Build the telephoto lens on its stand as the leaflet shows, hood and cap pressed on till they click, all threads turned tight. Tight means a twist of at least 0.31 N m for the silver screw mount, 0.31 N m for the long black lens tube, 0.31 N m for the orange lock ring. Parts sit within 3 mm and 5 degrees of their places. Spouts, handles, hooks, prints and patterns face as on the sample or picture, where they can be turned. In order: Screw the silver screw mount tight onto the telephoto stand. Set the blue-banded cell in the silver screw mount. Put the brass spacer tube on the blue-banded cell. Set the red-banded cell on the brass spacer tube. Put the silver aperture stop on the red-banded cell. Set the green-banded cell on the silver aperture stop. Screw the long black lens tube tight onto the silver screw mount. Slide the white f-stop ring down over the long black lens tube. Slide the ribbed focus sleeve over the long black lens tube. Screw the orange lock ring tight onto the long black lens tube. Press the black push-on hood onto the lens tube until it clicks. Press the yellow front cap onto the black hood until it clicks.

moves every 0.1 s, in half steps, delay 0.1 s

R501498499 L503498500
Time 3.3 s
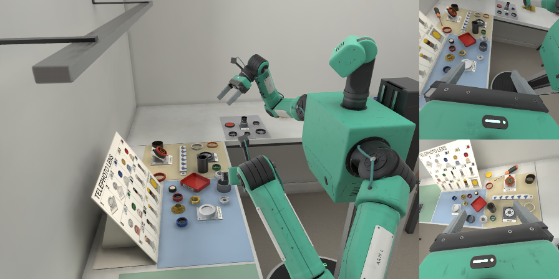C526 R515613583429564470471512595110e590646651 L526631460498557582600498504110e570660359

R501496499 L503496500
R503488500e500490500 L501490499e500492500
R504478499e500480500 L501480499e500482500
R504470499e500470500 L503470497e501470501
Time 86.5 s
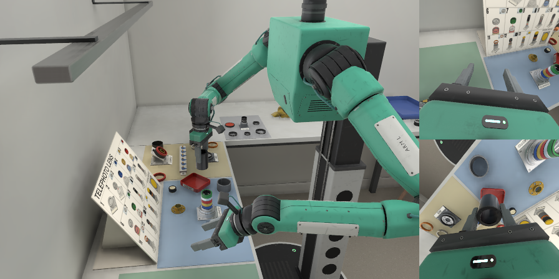C526 R491656531499600501462501407049e505615619 L492655421424558529534499594070e624609388

R503470424499464499500e438462429
R502472425500464500500
R502472422500464500500
R502476422500464500500
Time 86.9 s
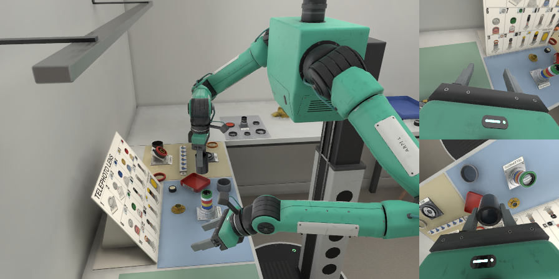C526 R491650516499600501485500401049e495609607 L492655421424558529534499594070e624609388

R503484427499466501500
R503494435499468501500
R502504455499476501500
R503512476499486499500
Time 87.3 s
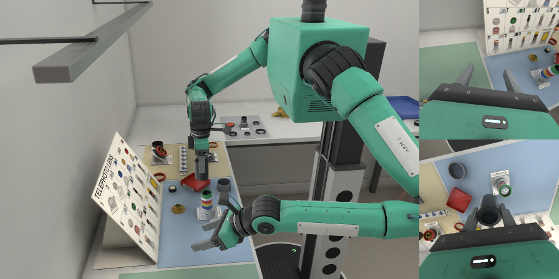C526 R492648500499600501510501401049e490606592 L492655421424558529534499594070e624610388

R502510493499494499500
hold
hold
hold
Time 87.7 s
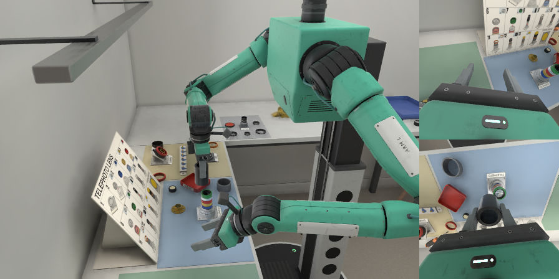C526 R492650497500600500517500401049e489606589 L492655421424558529534499594070e624610388

hold
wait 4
R507500493
R514502482
R523506468e507512464
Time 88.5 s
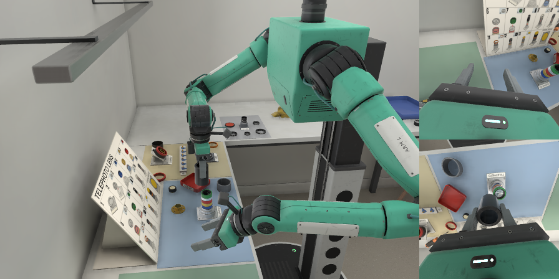C526 R492650496500600500517500401049e489606588 L492655421424558529534499594070e624610388

R524512461e510516458
R517516474
R508516490
R504512502499500501500
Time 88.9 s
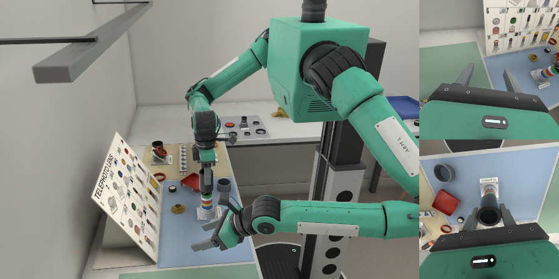C526 R496653489500600501517501401049e491609581 L492655421424558529534499594070e624610388

R503508503
R501506501
R501506501
R501506501
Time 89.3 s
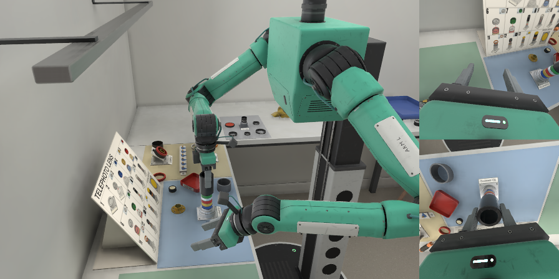C526 R496655489499600500517500401049e492609581 L492655421424558529534499594070e624610388

R503506503
R503506503
R503508503
R501512501
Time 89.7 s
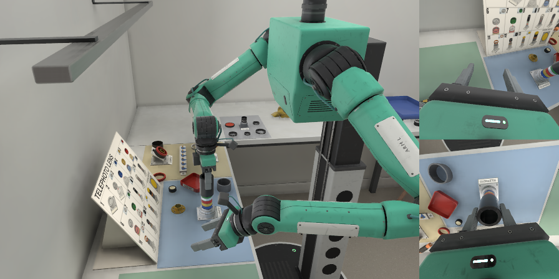C526 R496657489499600500517500401049e492610581 L492655421424558529534499594070e624610388

R501518501
R501528501
R503534503
R503534503
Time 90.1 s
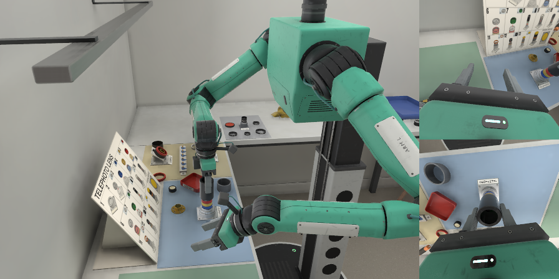C526 R496661489499600500517500401049e493611582 L492655421424558529534499594070e624610388

R501532501
R501526501e511514498
R501518501
R503510503
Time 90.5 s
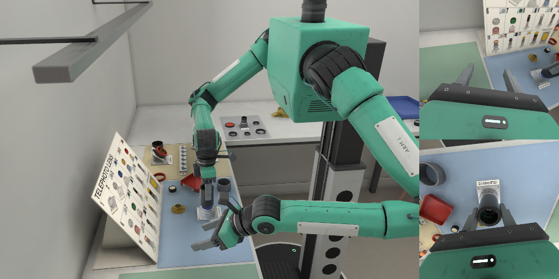C526 R496668489499600500517500401049e495613582 L492655421424558529534499594070e624610388

R503506503
R501506501
R501506501
R503506503
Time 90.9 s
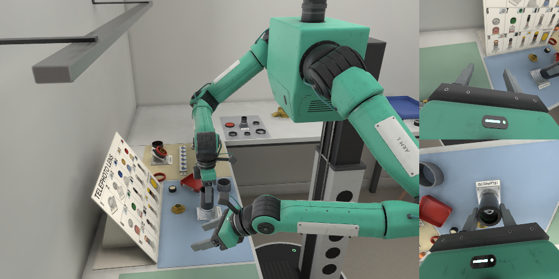C526 R496671489499600500517500401049e496615582 L492655421424558529534499594070e624610388

R503506503
hold
hold
hold
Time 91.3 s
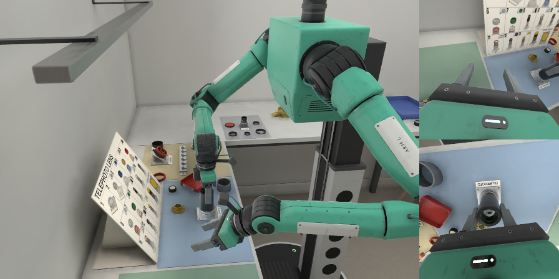C526 R496672489499600500517500401049e496615582 L492655421424558529534499594070e624610388

R503500503500526500500
R501500501500556500500
R501500501500586500500e534538499
R501500501499604501500
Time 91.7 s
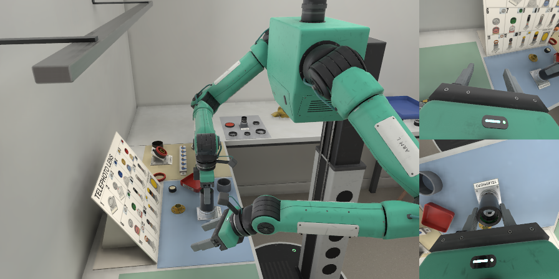C526 R496672489499600501498501400049e497617582 L492655421424558529534499594070e624610388

R500500503499612501500
R500500503500614500500e526524496
R501500501500614500500e507508499
R503500503500612500500e500500500
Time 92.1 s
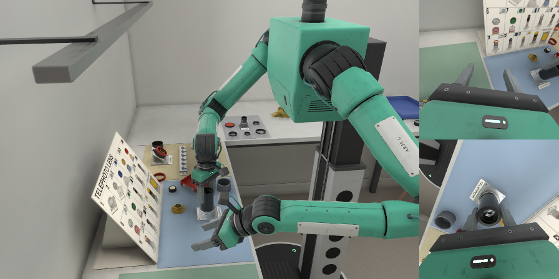C526 R496672489499600501428500431049e505624581 L492655421424558529534499594070e624609388

R503500503500612500500e503502500
R503500503500612500500e504502499
R503500503500612500500e499500499
R503500503500614500500e499500499
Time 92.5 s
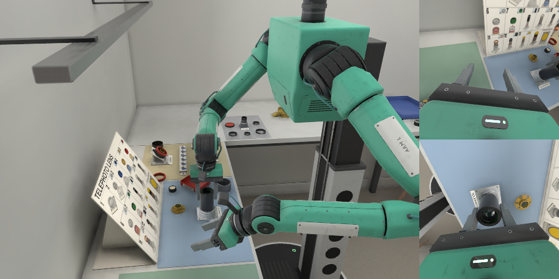C526 R496672489500600501400500506049e505625581 L492655421424558529534499594070e624609388

R503500503500614500500e494496500
R503500503500612500500e503502497
R503500503500612500500e503502497
R503500503500612500500e497498500
